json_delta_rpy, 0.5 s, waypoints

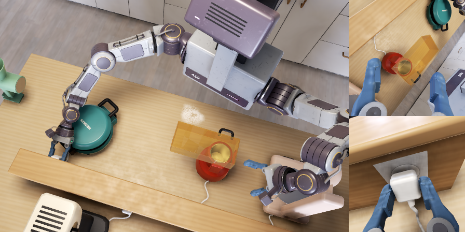R 587 -397 123, 87 22 -43, 25 -97 2, 35. L 367 245 471, 11 -58 -81, -61 -68 40, 72. Base. Camera 677 114 1322, -38 -17 -91, -53 85 6

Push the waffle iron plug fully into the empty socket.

{"right": {"position": {"x": 6.7, "y": 1.8, "z": -0.2}, "rotation": {"roll": -0.1, "pitch": 0.1, "yaw": 0.0}, "grip": 0.00}, "left": {"position": {"x": -0.1, "y": 0.0, "z": -0.1}}, "base": {"forward": 0.0, "left": 0.1, "turn_left": 0.0}}
